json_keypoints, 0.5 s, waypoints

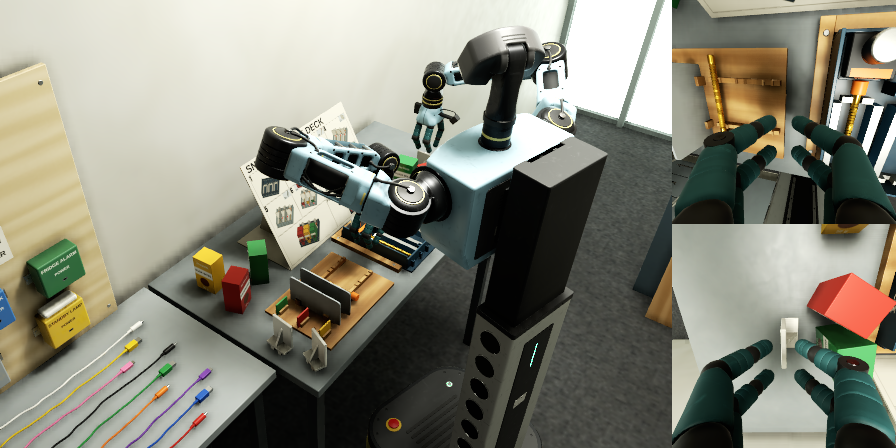R 489 -281 918, 0 0 -100, -26 97 0, 22, tips 18 -19 131, 19 19 131, -19 19 131, -19 -19 131. L 288 131 890, -6 21 -98, 27 -94 -22, 15, tips 19 15 131, 19 -16 131, -19 -16 131, -19 16 131. Base. Camera -635 977 1948, 61 -49 -63, -62 -78 1
{"right": {"points": [488.9, -281.5, 1038.3, 494.7, -301.7, 918.3, 483.7, -261.2, 918.3], "thumb": [18.5, -19.1, 131.2], "index": [18.6, 19.0, 131.0], "middle": [-18.6, 19.3, 131.0], "ring": [-18.6, -18.9, 131.3]}, "left": {"points": [295.4, 105.7, 1007.4, 293.1, 114.5, 886.5, 283.7, 147.0, 894.1], "thumb": [18.5, 15.4, 130.9], "index": [18.6, -15.5, 131.2], "middle": [-18.6, -15.7, 131.1], "ring": [-18.6, 16.0, 131.0]}, "base": [0.0, 0.0, 0.000]}

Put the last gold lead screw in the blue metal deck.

{"right": {"points": [488.8, -281.0, 1038.7, 494.7, -301.4, 918.7, 483.7, -260.8, 918.6], "thumb": [18.5, -19.5, 131.2], "index": [18.6, 19.5, 131.0], "middle": [-18.6, 19.4, 131.0], "ring": [-18.6, -19.0, 131.2]}, "left": {"points": [274.2, 205.6, 977.3, 267.5, 229.0, 858.5, 259.2, 260.4, 870.2], "index": [18.6, -16.2, 130.9], "middle": [-18.6, -15.1, 131.1], "ring": [-18.6, 16.2, 130.9]}}
